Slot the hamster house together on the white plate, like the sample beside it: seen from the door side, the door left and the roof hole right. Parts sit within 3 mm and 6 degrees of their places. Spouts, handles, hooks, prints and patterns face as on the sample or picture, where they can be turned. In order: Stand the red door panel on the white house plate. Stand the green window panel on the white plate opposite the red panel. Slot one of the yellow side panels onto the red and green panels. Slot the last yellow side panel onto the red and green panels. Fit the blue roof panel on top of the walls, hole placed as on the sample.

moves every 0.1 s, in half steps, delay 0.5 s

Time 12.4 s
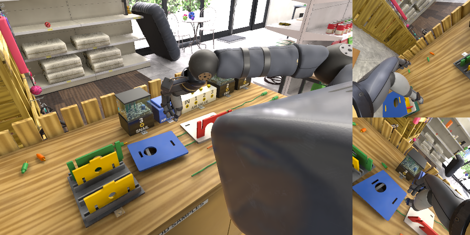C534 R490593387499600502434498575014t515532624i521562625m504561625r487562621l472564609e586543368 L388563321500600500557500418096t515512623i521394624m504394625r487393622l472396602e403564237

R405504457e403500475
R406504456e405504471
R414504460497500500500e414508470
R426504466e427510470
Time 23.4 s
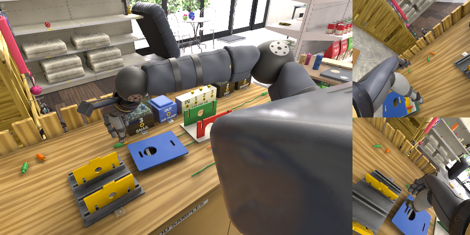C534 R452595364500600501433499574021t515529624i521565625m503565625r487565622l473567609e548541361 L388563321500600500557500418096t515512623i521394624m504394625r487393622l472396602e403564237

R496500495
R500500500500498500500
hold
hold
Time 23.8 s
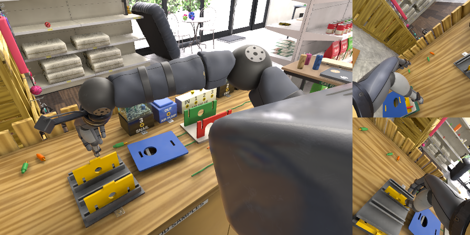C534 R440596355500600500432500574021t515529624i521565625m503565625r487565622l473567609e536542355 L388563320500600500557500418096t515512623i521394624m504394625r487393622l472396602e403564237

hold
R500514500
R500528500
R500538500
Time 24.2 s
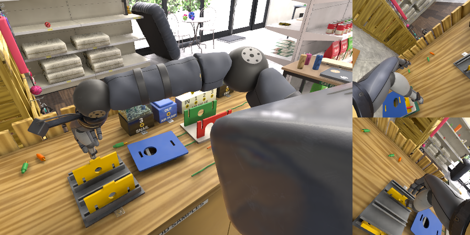C534 R440596354500600500432500573021t515529624i521565625m503565625r487565622l473567609e536542355 L388563321500600500557500418096t515512623i521394624m504394625r487393622l472396602e403564237

R500538500
R502532499e497506502
R502520499
R502510499
hold
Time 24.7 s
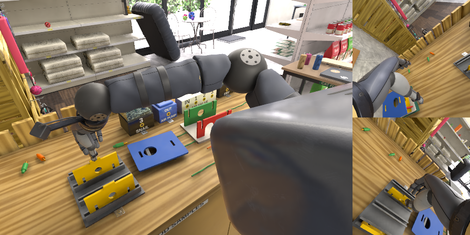C534 R440600354500600500432500573021t515529624i521565625m503565625r487565622l473567609e535544356 L388563320500600500557500418096t515512623i521394624m504394625r487393622l472396602e403564237

R500500500
Rt500504500i500496500m501497500r500496500l500496500
Rm501496500r500495500l500495500
Rt500504500i500495500m500496500r500495500l500495500
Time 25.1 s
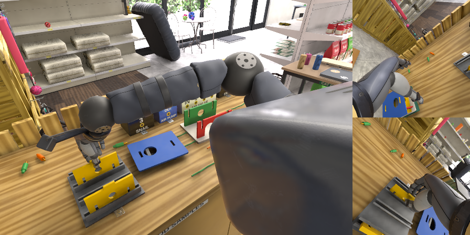C534 R440606354500600500432500573021t515529624i521565625m503565625r487565622l473567609e535545357 L388563321500600500557500418096t515512623i521394624m504394625r487393622l472396602e403564237

Rt500504500i500495500m500496500r500495500l500495500
Rt500504500i500495500m500496500r500495500l500495500
Ri500495500m500496500r500495500l500495500
Rt500504500i500495500m500496500r500495500l500495500
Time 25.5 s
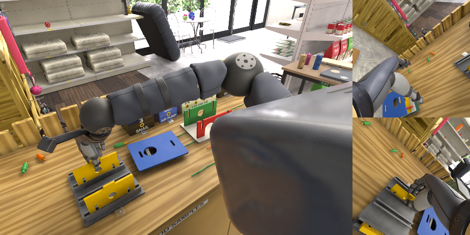C534 R440606354500600500432500573016t515532624i521562625m504562625r487562622l473564609e535545357 L388563321500600500557500418096t515512623i521394624m504394625r487393622l472396602e403564237

Rt500504500i500495500m500496500r500495500l500495500
Rt500499500i500500499m500496500
Ri500500499m500496500
Rt500506498i500495498m500500499r500497500l500497500
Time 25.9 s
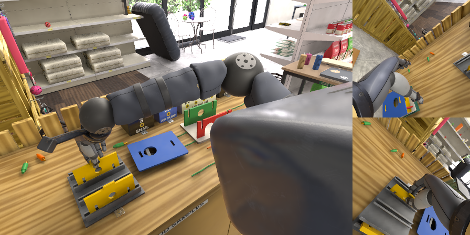C534 R440606354500600500432500573006t515536624i521557626m504558625r487556622l472558609e535545357 L388563321500600500557500418096t515512623i521394624m504394625r487393622l472396602e403564237

Rt501515496i500491498m500499499
Rt502522492i499488496m500498498
Rt502522492i499487495m500496498r501496498
Rt501520492r501495498
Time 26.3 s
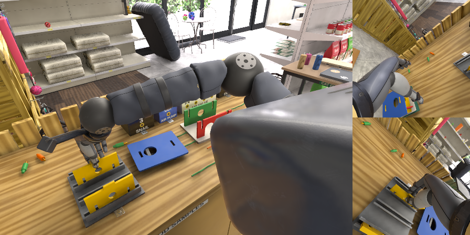C534 R440606354500600500432500573004t515535625i521555625m504553625r487551622l472553609e535545357 L388563320500600500557500418096t515512623i521394624m504394625r487393622l472396602e403564237

hold
hold
R500476500i498487495
R503450500
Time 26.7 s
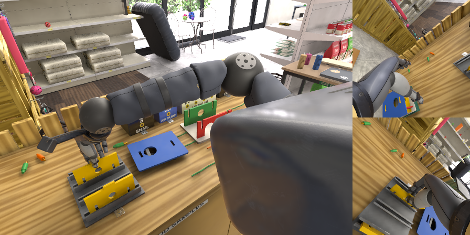C534 R440606354500600500432500573001t516538624i522554626m504553624r487550622l472551609e535545357 L388563321500600500557500418096t515512623i521394624m504394625r487393622l472396602e403564237

R510422507501506502500
R525408516501512502500e525456486
R548418534500522500500
R571444547500532500500
R581472557500538500500
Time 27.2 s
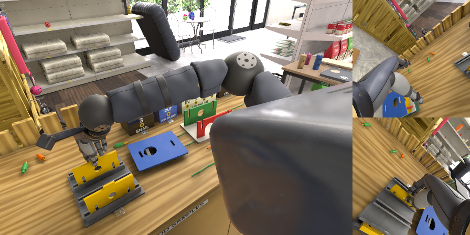C534 R440601354500600500432500573001t516538624i522554626m504553624r487550622l472551609e535544356 L388563321500600500557500418096t515512623i521394624m504394625r487393622l472396602e403564237

R583490560499540498500e554482512
R583496560499540498500e553484510
R582496556502540499500i498486494m501498499e553488510
R582496556502538499500e551494511
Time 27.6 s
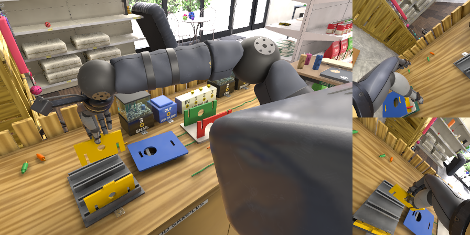C534 R449585360499600500444499583001t516538624i522554626m504553624r487549622l472551609e543536355 L388563320500600500557500418096t515512623i521394624m504394625r487393622l472396602e403564237

R583496557499538498500e550496510
R585496559499540498500e549496508
R583496557502540499500e546498508
R583494557502538499500e545500506
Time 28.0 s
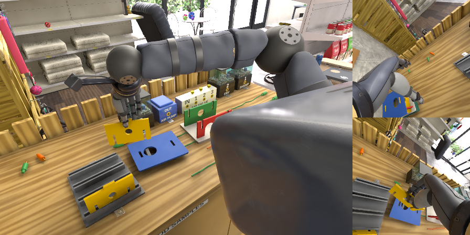C534 R467583373499600500471500596001t516538624i521554626m504553624r487549622l472551609e555532358 L388563321500600500557500418096t515512623i521394624m504394625r487393622l472396602e403564237

R583496557499538498500e544502505
R583496557499540498500e541504504
R583496557500540500500e539504505
R583496557502540499500e538506507
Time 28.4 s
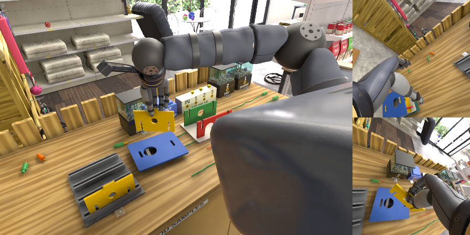C534 R484582386500600500499500600001t516538624i520554626m505553624r487549622l472551609e566532360 L388563321500600500557500418096t515512623i521394624m504394625r487393622l472396602e403564237

R583496557502538499500e534506505
R582496556500538500500e532508503
R582496556500540500500e530510503
R585496556500540500500e525510503
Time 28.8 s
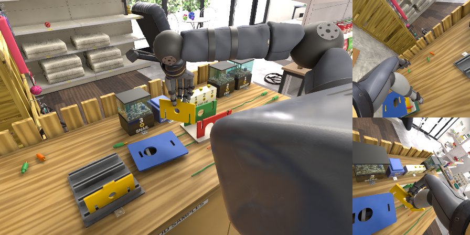C534 R502582398500600500528500596001t516538624i520554626m505553624r487549622l472551609e576533362 L388563320500600500557500418096t515512623i521394624m504394625r487393622l472396602e403564237

R582496556500538497500e522512506
R577500552500536497500t500519493i500485494e518512507
R567508545500532500500e515512506
R547514532500522500500e511512504
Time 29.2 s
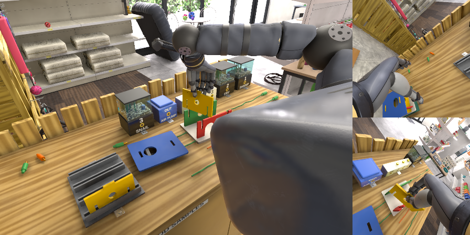C534 R520581411500600500555500584001t516538624i520554626m505553624r487549622l472551609e583535363 L388563320500600500557500418096t515512623i521394624m504394625r487393622l472396602e403564237

R529518518502512499500
R513512508502506499500
hold
hold
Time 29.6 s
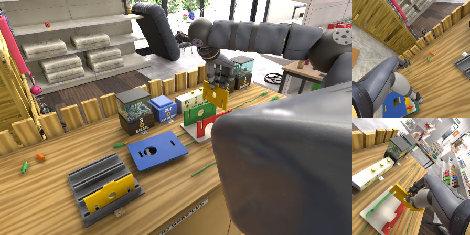C534 R537581422500600500575500566001t516538624i521554626m505553624r487549622l472551609e587537364 L388563321500600500557500418096t515512623i521394624m504394625r487393622l472396602e403564237

hold
hold
hold
R498504501502498499500
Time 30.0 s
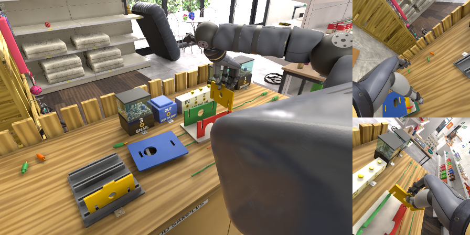C534 R541584425500600500579500561001t516537625i522554626m505553624r487549622l472551609e588539365 L388563321500600500557500418096t515512623i521394624m504394625r487393622l472396602e403564237

R500508503506496498500
R501510502
R502510499
R500514500
R500516500
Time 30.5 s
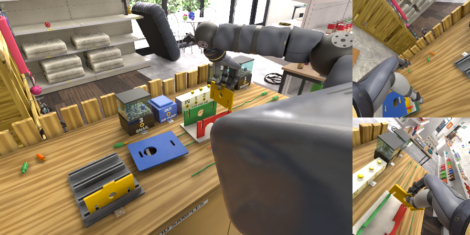C534 R540584425501600501578499562001t516537625i522554626m505553624r487549622l472551609e588539365 L388563321500600500557500418096t515512623i521394624m504394625r487393622l472396602e403564237

R500524500m499499500r501496498
R500532500
R500532500
R500526500
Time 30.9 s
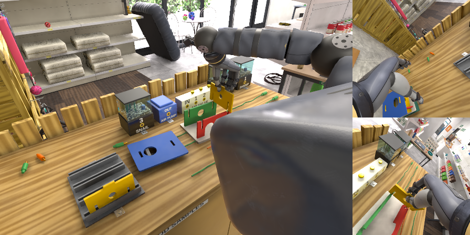C534 R540587425501600503578497563001t516537625i522554626m505553624r487549622l472551609e589540365 L388563321500600500557500418096t515512623i521394624m504394625r487393622l472396602e403564237

R501516502
hold
R500500500
hold
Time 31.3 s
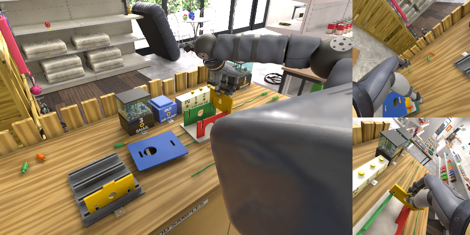C534 R540592425501600503578497563001t516537625i522554626m504553625r487549622l472551609e590542366 L388563320500600500557500418096t515512623i521394624m504394625r487393622l472396602e403564237

hold
R499504498503500500500i498484493
R500508497506500501500
R502512499
R503516500e503500500
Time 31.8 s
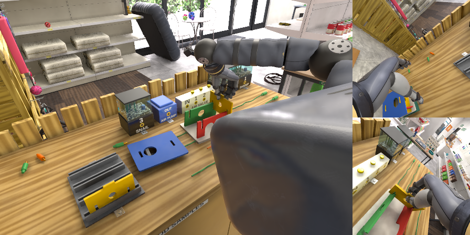C534 R541594425501600503578497563001t516537625i522554626m504553625r487549622l472551609e590543367 L388563320500600500557500418096t515512623i521394624m504394625r487393622l472396602e403564237

R501526502e501502502
R500534500
R500538500
R500536500
R500528500
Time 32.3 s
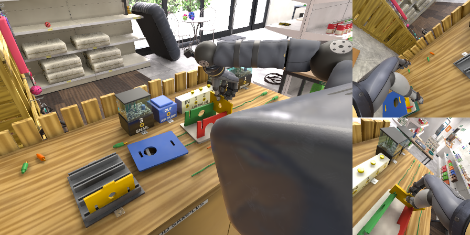C534 R541596425501600505578496563001t515537625i521554626m504553625r487549622l472551609e591543367 L388563320500600500557500418096t515512623i521394624m504394625r487393622l472396602e403564237

R500520500
hold
hold
hold
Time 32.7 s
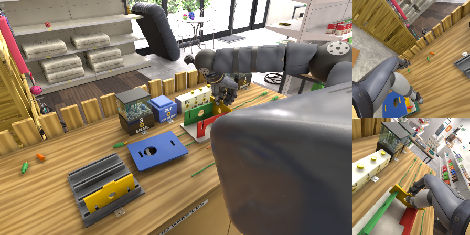C534 R541602425501600505578496563001t515537625i521554626m504553625r487549622l472551609e591545368 L388563320500600500557500418096t515512623i521394624m504394625r487393622l472396602e403564237

hold
hold
R502514499
R502516499
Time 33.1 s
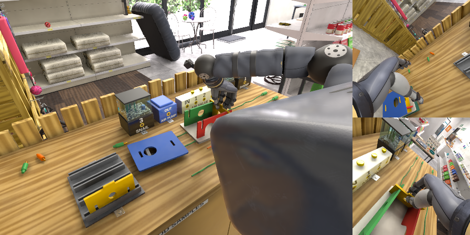C534 R540605425501600506578496563001t516538624i521554626m504553625r487549622l472551609e591546369 L388563320500600500557500418096t515512623i521394624m504394625r487393622l472396602e403564237

hold
R503514500
Rt499518493
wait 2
R501502502500500500500
hold
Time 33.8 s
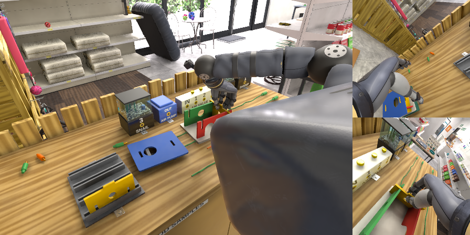C534 R540605425501600506578496563001t516538624i521554626m504553625r487548622l472551609e591546369 L388563320500600500557500418096t515512623i521394624m504394625r487393622l472396602e403564237

hold
R501502502
R500500500
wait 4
R500500500
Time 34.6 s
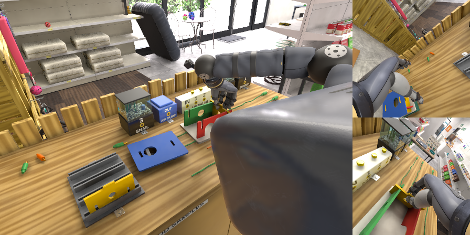C534 R540605425501600506578496563001t515537624i521554626m504553625r487549622l472551609e591546369 L388563320500600500557500418096t515512623i521394624m504394625r487393622l472396602e403564237

hold
hold
hold
Rt499511496i499490496r501498499
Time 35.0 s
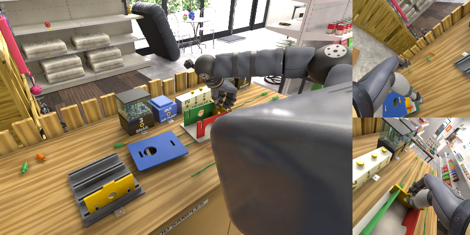C534 R540605425501600506578496563001t515537624i521554626m504553625r487549622l472551609e591546369 L388563320500600500557500418096t515512623i521394624m504394625r487393622l472396602e403563237

Rt500502500i500498500m500499500r500499500
Rt500499500i500501500m500501500r500501500l500501500
Rt500498500i500502500m500503500r500503500l500503500
Rt500497500i500504500m500505500r500505500l500505500
Rt500495500i500509500m500507500r500508500l500509500
Ri500506499r500508499
Rt500499499m500504500r500508500l500507500
Rl500505500
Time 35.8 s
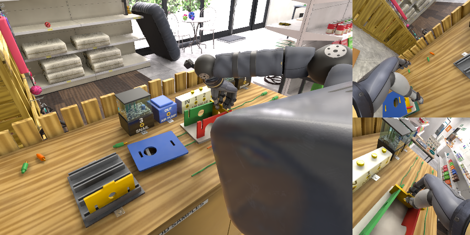C534 R540605425501600506578496563004t516535625i521555626m504553625r487550622l472551609e591546368 L388563321500600500557500418096t515512623i521394624m504394625r487393622l472396602e403563237

hold
R500494500t500497500i500503500m500504500r500504500l500505500
R502480499497500500500
R496460495497496500500i500502500
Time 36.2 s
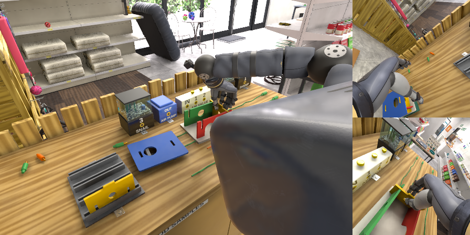C534 R540605425501600506578496563015t515531625i521562626m504560625r487558621l472560609e591546369 L388563321500600500557500418096t515512623i521394624m504394625r487393622l472396602e403564237

R484436482500490500500
R468430464500482500500
R448456441500472500500e495470484
R434486429500464500500e492478489
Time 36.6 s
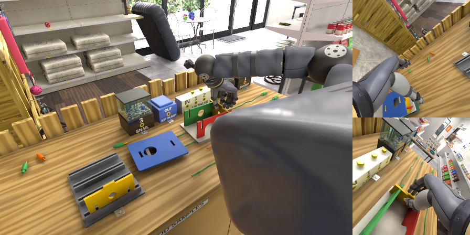C534 R540604425501600506578496563018t515531624i521564625m504563625r487563622l472565609e591545368 L388563321500600500557500418096t515512623i521394624m504394625r487393622l472396602e403564237

R429502426497462500500e488486494
R429506426497462500500e484488495
R430506428497462500500e479486496
R430504425498462501500e476486495
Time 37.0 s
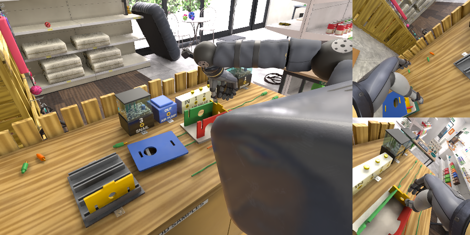C534 R536592420500600505571496570021t515529624i521565625m504565625r487565622l472567609e591540365 L388563321500600500557500418096t515512623i521394624m504394625r487393622l472396602e403564237

R430504425498462501500e472488496
R430504425497460500500e466490495
R429504426497460500500e462490496
R429504426498462501500e459490496
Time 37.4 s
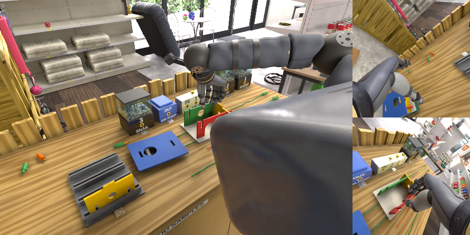C534 R521592403500600504549497587021t515529624i521565625m504565625r487565622l472567609e587537364 L388563321500600500557500418096t515512623i521394624m504394625r487393622l472396602e403563237

R429504426500462500500e456490495
R430504425499462498500e454492492
R429504426497462500500e451494492
R430504428497460500500e451496492
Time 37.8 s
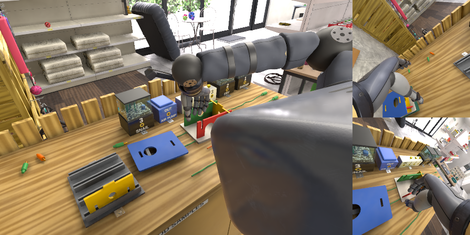C534 R506593387499600503522498598021t515529624i521565625m504565625r487565622l472567609e580534363 L388563320500600500557500418096t515512623i521394624m504394625r487393622l472396602e403564237

R430504428500460500500e450496490
R432506426500462500500e446498488
R430504425498462501500e445500487
R429504426497462500500e445504487
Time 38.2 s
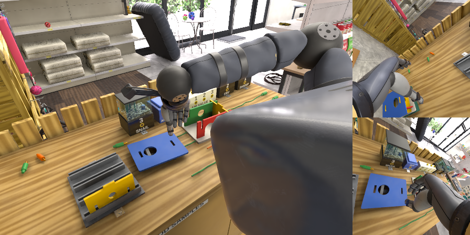C534 R491594371499600502493498600021t515529624i521565625m504565625r487565622l472567609e570532361 L388563321500600500557500418096t515512623i521394624m504394625r487393622l472396602e403564237

R429504426499462498500e444506485
R434504429500464500500e445506484
R444504439500468500500e455506487
R457502453498474501500e464508489
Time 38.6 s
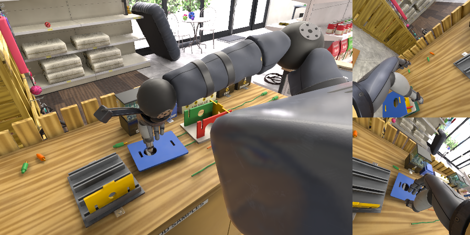C534 R476595355499600501465499594021t515529624i521565625m504565625r487565622l472567609e558532359 L388563321500600500557500418096t515512623i521394624m504394625r487393622l472396602e403563237

R471502469498484501500
R484500482500490500500
hold
R499500498
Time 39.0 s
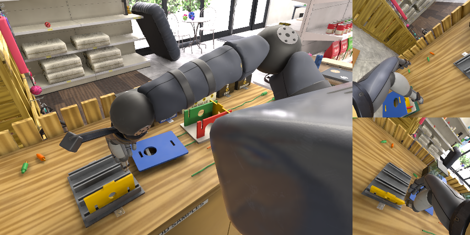C534 R461595339500600501441500580021t515529624i521565625m504565625r487565622l472567609e546533355 L388563321500600500557500418096t515512623i521394624m504394625r487393622l472396602e403563237

hold
hold
R500514500498500501500
R500530500
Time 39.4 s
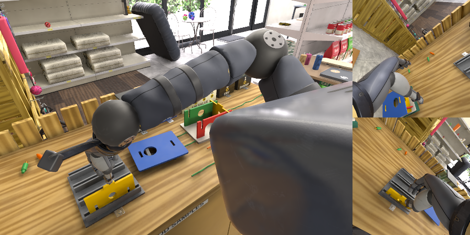C534 R455596333501600500432500573021t515529624i521565625m504565625r487565622l472567609e542534354 L388563321500600500557500418096t515512623i521394624m504394625r487393622l472396602e403564237

R501538502
R502538499
R502532499
R500522500
R500510500
